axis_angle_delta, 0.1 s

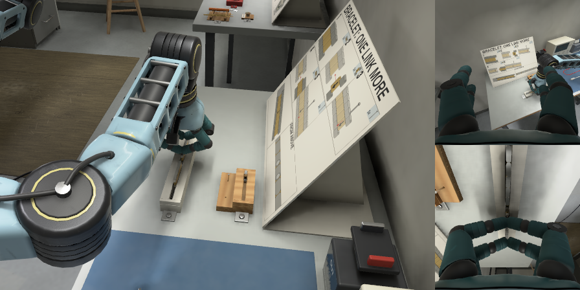R 482 98 39, 4 20 -98, -98 20 0, 0, tips 19 -6 109, 19 5 109, -19 6 109, -19 -6 109. L 387 309 393, 84 -46 -30, -51 -85 -15, 112, tips 19 66 131, 19 -66 131, -19 -66 131, -19 66 131. Base. Camera 461 -543 527, 11 79 -60, 99 -11 3

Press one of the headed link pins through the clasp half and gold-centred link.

right position: -0.2 -1.1 0.1; rotation: 0.60 -0.11 -0.80 0.7; thumb: 0.0 0.2 -0.2; index: 0.0 -0.4 -0.2; middle: 0.0 -0.5 -0.3; ring: 0.0 0.5 -0.3
left position: 0.0 0.0 0.0; rotation: 0.68 -0.74 0.01 0.1
base: 0.0 0.0 0.0
